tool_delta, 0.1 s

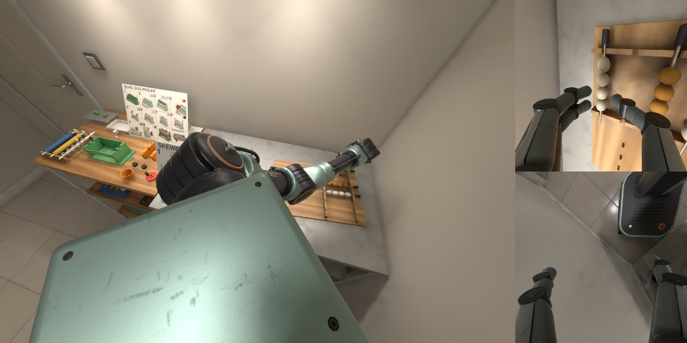R 270 684 -258, 2 99 -12, -47 11 88, 126, tips 0 -75 146, 12 74 147, -12 74 147. L 402 656 537, 6 90 43, -14 44 -89, 27, tips 0 23 146, 12 -22 147, -12 -22 147. Base. Head 66 52. Camera 1589, 0 79 61, 100 0 0

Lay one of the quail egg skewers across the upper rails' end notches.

R500500500 L500498504500500500501t500500500i500500500m500500500 E499500
